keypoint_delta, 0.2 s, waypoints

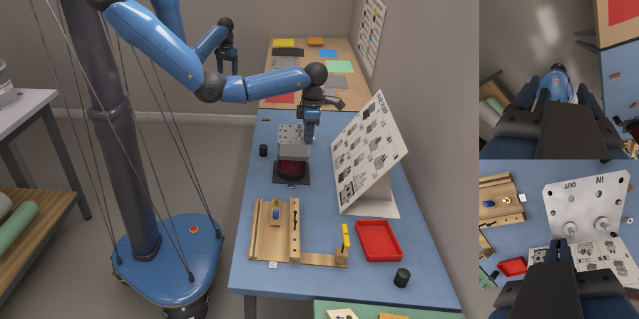R 216 631 992, 0 100 1, 10 -1 100, 8. L -76 647 1621, 0 100 0, 81 0 -59, 77. Base. Camera 1650, -2 59 81, 100 3 0

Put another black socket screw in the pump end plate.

R499509501502500505500500489 L499500501502499498502501499 B500500500
